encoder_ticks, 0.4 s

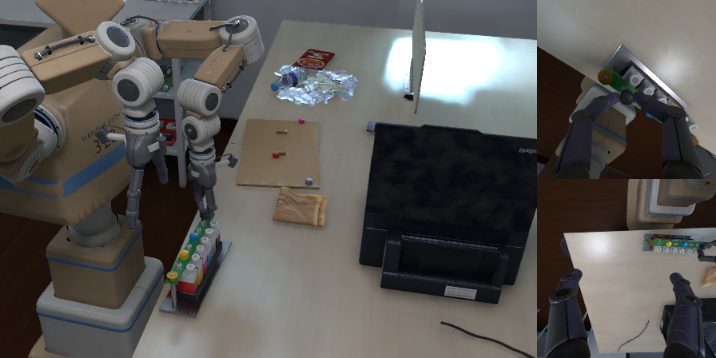R joints 153 36 -112 125 -76 49 85, 280 -250 385, 0 0 -100, 0 100 0, 126, tips 0 -74 146, 0 74 147. L joints 102 -1 -107 114 -70 3 -24, 273 64 136, 0 0 -100, 67 -74 0, 17, tips 0 17 146, 0 -16 147. Torso joints 501. Base. Camera 729 -1185 1094, -19 82 -55, 97 24 2
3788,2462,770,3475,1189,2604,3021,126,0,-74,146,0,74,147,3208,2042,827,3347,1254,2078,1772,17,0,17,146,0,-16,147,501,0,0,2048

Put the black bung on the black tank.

3788,2462,770,3475,1189,2604,3021,126,0,-74,146,0,74,147,3188,2036,812,3343,1260,2055,1771,2,0,15,145,0,-11,145,501,0,0,2048
